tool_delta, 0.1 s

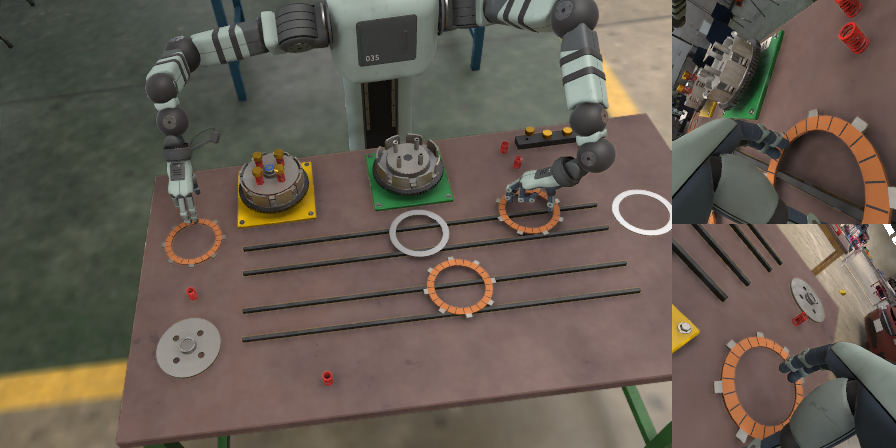R -422 988 879, 0 100 1, 1 1 -100, 75, tips 13 -5 104, 20 83 106, 5 83 105, -8 34 55. L 353 1017 851, -4 99 -11, 90 -1 -44, 74, tips 13 4 105, 20 -83 105, 5 -82 105, -8 -34 55. Base. Camera 1052, -7 78 63, 100 9 0

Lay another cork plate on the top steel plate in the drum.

R500500500t500499500i500500500m500500500r500500500 L503502514500500502501t500500500i500500500m500500500r500500500 B500500500
